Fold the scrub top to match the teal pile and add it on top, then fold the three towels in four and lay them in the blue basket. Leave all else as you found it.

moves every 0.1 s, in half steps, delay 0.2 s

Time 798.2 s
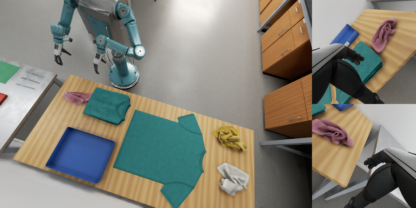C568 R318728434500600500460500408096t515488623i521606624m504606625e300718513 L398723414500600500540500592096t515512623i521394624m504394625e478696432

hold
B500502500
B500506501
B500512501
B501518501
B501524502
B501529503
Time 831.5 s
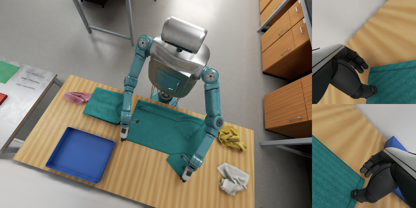C568 R457762279500600500472500404043t515517625i521576625m504576626e463714376 L569763211500600501528499596043t515482625i521424625m504424626e611697296

hold
hold
R498504499t500503500i500497500m500497500 L499502502t500497500i500503500m500503500
R498508499i500499500m500499500 L496506505i500501500m500501500
R498512499t500507499i500496499m500498499 L494514508t500493499i500504499m500503499
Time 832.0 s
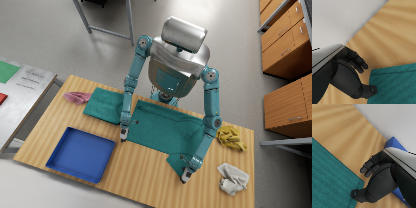C568 R457763278500600500472500404043t515517625i521576625m504576626e464713374 L569763210500600500528500596043t515482625i521424625m504424626e608697295

R498518499t500501500i500499500m500499500 L493518510t500499500i500501500m500501500
R498520499t500504500i500497500m500498500 L495520506t500497500i500503500m500502500
R500520500t500500501i500499500 L498522503t500501500i500500501m500502500
R500518500t500503500i500499500 L499518502t500498500i500501500m500501500
R500514500t500499500i500499500m500499500 L500514500t500501500m500501500
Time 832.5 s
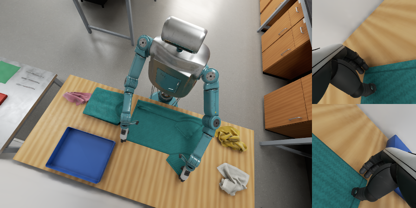C568 R457767278500600500472500404035t515522625i521572625m504573625e465713374 L568767211500600500528500596035t515477624i521428625m504427625e607699296

Rm500499500 Li500501500
hold
hold
Rt500505500i500496500m500495500 Lt500495500i500505500m500505500
R500504503 L502504504
R502504504t500505500i500496500m500495500 Li500505500m500505500
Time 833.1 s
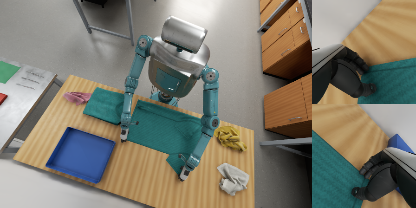C568 R457769278500600500472500404034t515522625i521571625m504571625e466713373 L567769211500600500528500596034t515478624i521429625m504429625e605699296

R501504506t500506500i500496500m500495500 L504504505t500495500i500505500m500505500
R501504506t500505500i500496500m500495500 L502504507t500495500i500505500m500505500
R500504507t500505500i500496500m500495500 L502504507i500505500m500505500
R500504507t500506500i500496500m500495500 L502504507t500495500i500506500m500505500
R501504506t500506500i500496500m500495500 L502504507t500495500i500505500m500505500e510496500
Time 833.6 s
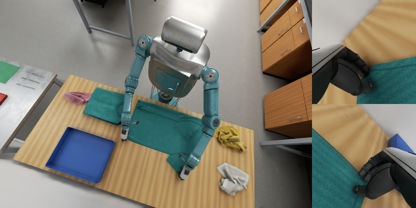C568 R457769279500600500472500404021t515528625i521565625m504564625e465714375 L568769212500600500528501596021t515472625i521436626m504436625e607700297

R501504506t500506500i500496500m500495500 L502504507t500495500i500506500m500505500
R501504506t500506500i500495500m500495500 L504506505t500495500i500506500m500505500
R500504507t500506499i500495500m500495500 L502506507t500495500i500506500m500505500
R500504507t500507499i500495500m500494500 L502504507t500494500i500507500m500506500
Rt500506500i500495500m500494500 L502506507t500494500i500507499m500506500
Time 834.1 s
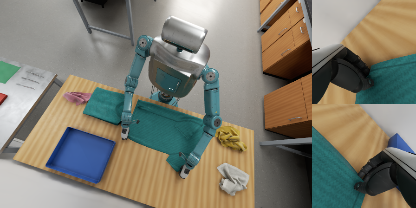C568 R458769280500600500472500404008t515535625i521559625m504557626e465715376 L568769214500600499528501596008t515466625i521443626m504443626e610699297

R500504503t500505500i500495500m500494500 Lt500494499i500507498m500506499
R499504504t500507499i500494499m500494499 Lt500492499m500506499
Rt500505499i500493499 L503506502t500494498m500502499
Rt500503498i500493498m500497498 Lt501490497i499507498m500502499
Rt501506498i500496499m500496498 Lt501486495i499510496m500504497
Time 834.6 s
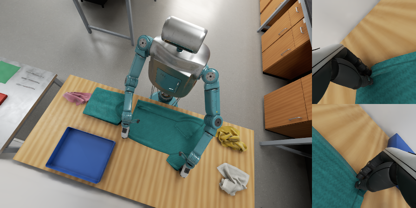C568 R458769281500600499472499404000t515539626i521554626m504552627e465716377 L568769215500600499528501596000t515462625i522448626m504450626e611700298

Rt501511497i499495498m501495498 Lt501485495i499511496
Rt501516495i499493497m501494497
Rt501517495i499491497m501493497
hold
hold
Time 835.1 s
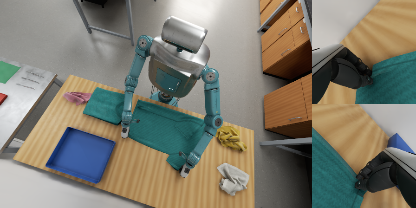C568 R458769282500600499472499404000t515538626i522553626m504550627e465716378 L568769215500600500528501596000t515462625i523449626m504451625e611700298

R499502504 L503494510
R501498508 L506484519
R502490511 L509468529
R503484512 L513456537
R503482512e486504512 L513452542
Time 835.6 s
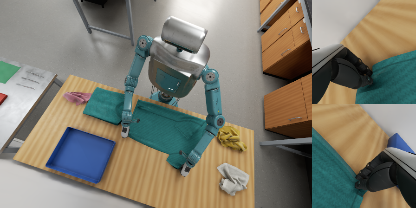C568 R458768283500600500472500404000t515538626i522552626m504550627e464717378 L569766218500600500528500596000t515462625i523449626m504451625e615699298

R504482515 L513454542
R504482515 L512456544
R505484514 L512456544
R504486515 L514458545
R504486515 L514460545
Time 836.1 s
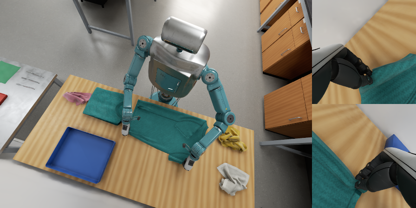C568 R459763286500600500472500404000t515538626i522552626m504550627e462718382 L573754229500600499528501596000t515461625i523449626m504451625e631695302

R504486515 L514460545
R504486515 L514460545
R504486515 L514458545
R505488514 L514458545
R505488514 L514460545
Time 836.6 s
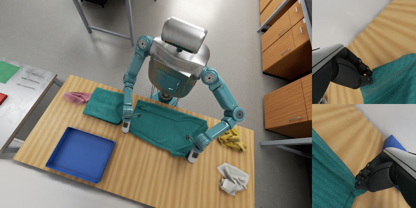C568 R460759290500600500472500404000t515538626i522552626m504550627e460720386 L576742242500600499528501596000t515461625i523449626m504451625e642687307

R505488516 L515462546
R504488518 L516464549
R504490518 L516468552
R505494516 L517478555
R507496518 L517488558
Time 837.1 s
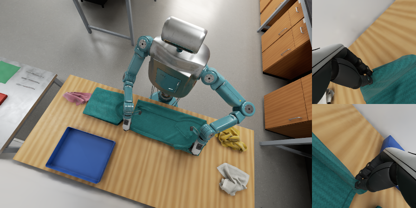C568 R462756295500600500471500404000t515538626i522552626m504550627e459721389 L581732255500600499528501596000t515461625i523449626m504451625e652676312

R506500519 L517502558503500500500
R506504519 L517514558506500499500
R505506516 L517524555
R505508516 L516528552503500500500
R505510516 L516534552504500498500
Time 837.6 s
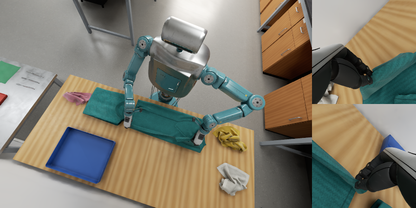C568 R463756300500600500472500404000t515538626i522552626m504550627e458723393 L585732270500600501528499596000t515461625i523449626m504451625e658664318

R504510515 L515536551504500498500
R504510515 L514536548503500500500
R504510515 L515538546503500500500
R505512514 L514538548503500500500
R503512512 L513538550503500500500
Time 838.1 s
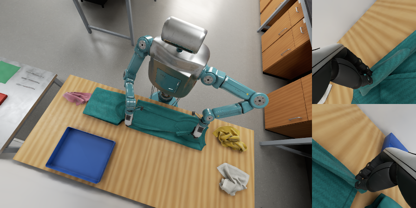C568 R464758304500600500472500404000t515538626i522552626m504550627e458725397 L590741284501600504528496596000t515461625i523449626m504451625e660659321

R503512512 L514540548
R503512512 L514542545
R503514512 L514542545503500500500
R503514512 L512544544
R503516512 L513546542
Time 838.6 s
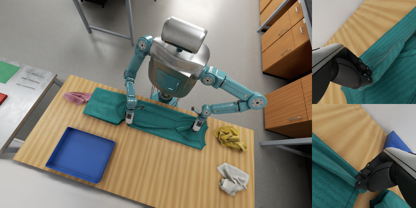C568 R466762307500600500472500404000t515538626i522552626m504550627e459727401 L593752297501600505528495596000t515461625i523449626m504451625e660661321

R503516510 L513544540501500498500
R502512507 L511536533
R501510506 L506528522
L504514511
hold
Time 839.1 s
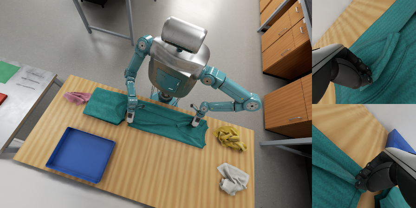C568 R466765310500600500472500404000t515538626i522552626m504550627e460728404 L596763307502600506528493596000t515461625i523449626m504451625e660668321

L500500500
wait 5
R502502501
R502504504t501514495i498495497m500496497 L502504501t501489496i498507497m501501499
R502508507t501504498i499502499m500504499 L500506503t501498498i498497500m500494500
R501508508t500494499i499509500m500510499 L500506503t501508499i498493499m500486500
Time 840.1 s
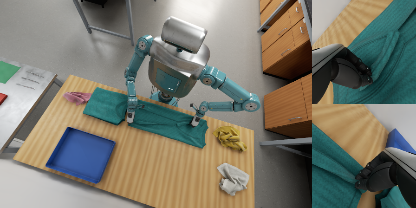C568 R466766310500600500472500404000t515538626i522552626m504550627e460728405 L597764308502600507528493596000t515461625i523449626m504451625e660669321

R501506508t501490499i500511500m500509498 L502504504t501511500i499492499m500486501
R501504508t500488499i500512499m500513499 L502504504t500512500i499486499m500489500
R502502507t500493500i500507500m500508500 L501504506t500506500i500491500m500495500
R502502504t500497500i500503500m500505501 L500502503
hold
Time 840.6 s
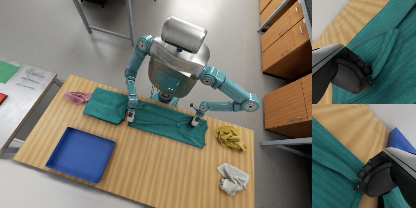C568 R467767312500600500472500404015t515531624i521563626m504561625e460729407 L597765309502600507528493596016t515470624i521440625m504437625e660670321

R500500500t500501500i500499500
hold
B499500500
B490498500
B476494500
Rm500499500 B464491500
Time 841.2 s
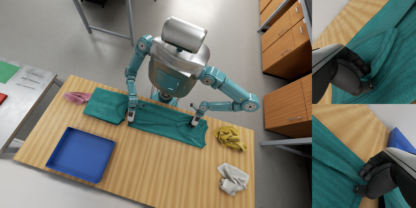C568 R467768313500600500472500404021t515529624i521565626m504565625e460729408 L597766309502600507528493596022t515472624i521435625m504435625e660670321

B460490500
B466492500
Lt500496500i500502500m500501500 B481495500
Lt500493498i500504499m500502499
Lt500499500i500501500m500501500
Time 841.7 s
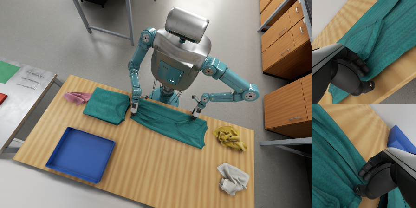C568 R473767332500600499472499404021t515529624i521565626m504565625e465729425 L603765328502600506528494596022t515472624i521435625m504435625e665670339

Rm500501500 Lt500502500i500499500m500499500
Li500498501m500499501
Lt500503501
hold
hold
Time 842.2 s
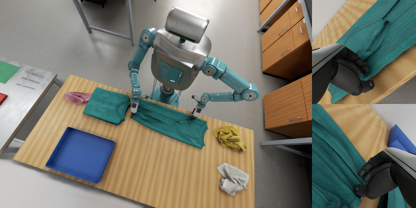C568 R473767331500600500472500404021t515529624i521565626m504565625e465729426 L602765327502600507528493596020t515470624i521435625m504435625e665670340

hold
hold
hold
R498500496 L498496496
R497500490 L499490492
R496500485 L497482488
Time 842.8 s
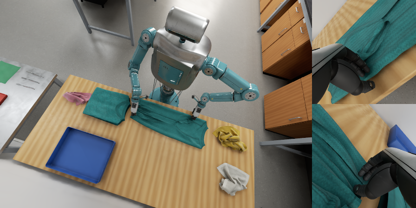C568 R472767331500600500472500404021t515529624i521565626m504565625e465729426 L602765327502600507528493596021t515472625i521435626m504435625e665670340

R496502482 L496478482
R494502481 L494478478
R494500478 L494480478
R494500478 L492482477
R494500481 L493484475
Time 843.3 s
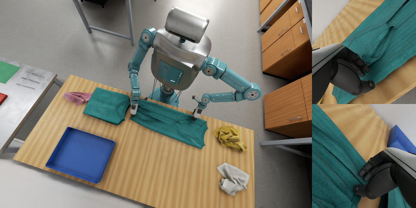C568 R471768327500600500472500404021t515529624i521565626m504565625e466728422 L601761324502600507528493596021t515472625i521435626m504435625e666667339

R494500481 L493486475
R495502479 L492486474
R494500478 L493486472
R494500481 L493488472
R494500481 L492488474
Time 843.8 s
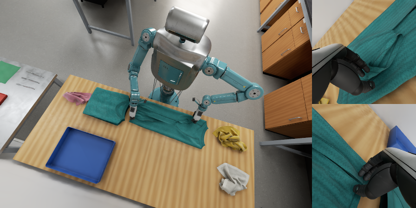C568 R470768322500600500472500404021t515529624i521565626m504565625e466727417 L599757317502600507528493596021t515472625i521435626m504435625e665664339

R495500479 L492488474
R497500480 L491490471
R496500482 L491492471
R496502482 L491494471
R496500482 L493494472
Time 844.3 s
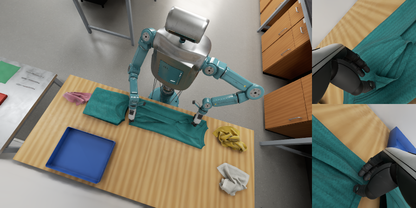C568 R469768316500600500472500404021t515529624i521565626m504565625e467725412 L597753310502600507528493596021t515472625i521435626m504435625e665664338

R496500485 L494496478
R497500490 L495498484
hold
L500500497
hold
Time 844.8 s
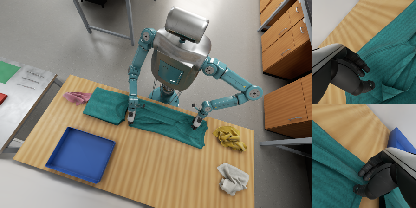C568 R468768312500600500472500404021t515529624i521565625m504565625e467723408 L596752303502600507528493596021t515472625i521435626m504435625e664667337

hold
R500486500500498500500t500497500i500503500m500503500 L482498497497504500500t500502500i500498500m500498500
R500472503500496500500t500494500i500507500m499508500 L462496494493510502500t500506500i500494500m500494500
R501462506500492500500t500494500i500506500m500507500 L439494492492516504500i500494500
R502462511500490500500m500504500 L423494493490520503500
R504472515500486500500 L414496491494522501500
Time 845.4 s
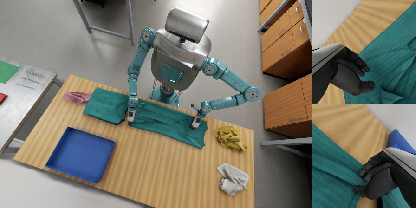C568 R468765312500600500473500404026t515526624i521567625m504568625e467723408 L592752302501600504531496595025t515473625i521433626m504433625e663670337

R506486519500480500500 L414500491497522500500
R507492525502478501500 L414500491499522502500
R510492530501478498500 L414500491500522500500
R511492536501478498500 L413500493500522500500
R511494538500478500500 L413502493500522500500e435540470
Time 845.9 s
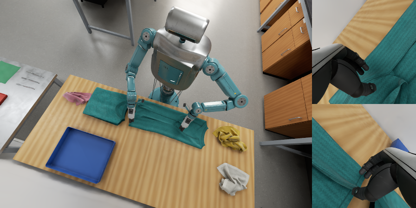C568 R469758317499600500488500401034t515523624i521571626m504572625e462722412 L569751300500600500549500587033t515477624i521429626m504429626e653688331

R513496540500478500500 L415502494500522500500
R512496541501478498500 L415500494499522502500
R512498541501478498500 L414502496499522502500
R512498541500480500500 L412502497500522500500
R512498541500480500500 L413502500500522500500
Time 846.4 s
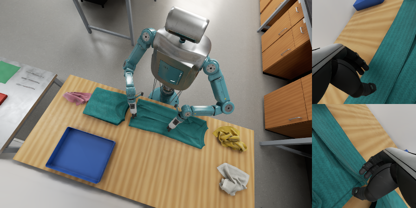C568 R472756328500600500509500400034t515523624i521571626m504572625e456722421 L546751298500600500566500575033t515477624i521429626m504429626e635700323

R512498541500478500500 L414502501499522502500
R511500538501478498500 L415502504499522502500
R511500533501478498500 L414502506502522501500
R509502529500478500500 L414504506500520500500e423500490
R509504529502480501500 L415506507499516502500e423498493
